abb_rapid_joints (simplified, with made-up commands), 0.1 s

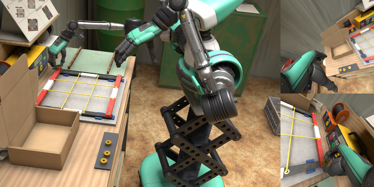R joints 88 38 -71 50 93 -62 -31, 701 -283 924, 0 -1 -100, 81 59 -1, 18, tips 14 30 124, 24 65 125, 6 63 124, -10 40 66, -21 39 59. L joints 116 67 -48 104 88 -114 34, 413 323 1268, 0 0 -100, -100 0 0, 96, tips 15 12 123, 21 -106 124, 4 -106 125, -13 -107 122, -28 -104 102. Torso joints 221. Base. Camera 589 1151 1701, -20 -81 -55, -98 18 9
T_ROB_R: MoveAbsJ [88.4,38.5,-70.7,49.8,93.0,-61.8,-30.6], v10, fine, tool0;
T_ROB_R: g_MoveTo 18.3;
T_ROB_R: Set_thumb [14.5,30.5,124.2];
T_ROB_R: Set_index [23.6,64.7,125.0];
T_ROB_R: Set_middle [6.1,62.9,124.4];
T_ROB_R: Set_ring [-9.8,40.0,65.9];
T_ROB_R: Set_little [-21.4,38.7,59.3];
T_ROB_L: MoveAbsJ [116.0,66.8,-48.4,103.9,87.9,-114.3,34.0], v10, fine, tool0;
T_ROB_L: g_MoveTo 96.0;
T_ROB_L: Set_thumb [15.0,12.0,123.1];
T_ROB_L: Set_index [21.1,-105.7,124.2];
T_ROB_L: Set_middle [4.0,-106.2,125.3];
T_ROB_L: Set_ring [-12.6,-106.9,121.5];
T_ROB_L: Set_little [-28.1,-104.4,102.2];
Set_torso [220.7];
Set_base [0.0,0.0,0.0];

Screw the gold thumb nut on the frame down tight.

T_ROB_R: MoveAbsJ [89.6,43.1,-76.7,63.2,77.0,-56.7,5.9], v600, fine, tool0;
T_ROB_R: g_MoveTo 0.0;
T_ROB_R: Set_thumb [17.9,56.6,113.7];
T_ROB_R: Set_index [21.5,52.5,121.1];
T_ROB_R: Set_middle [5.6,52.7,119.9];
T_ROB_R: Set_ring [-9.8,40.4,63.4];
T_ROB_R: Set_little [-20.9,39.2,56.8];
T_ROB_L: MoveAbsJ [115.9,66.9,-48.4,103.8,87.8,-114.2,33.8], v10, fine, tool0;
Set_base [0.1,0.0,0.0];
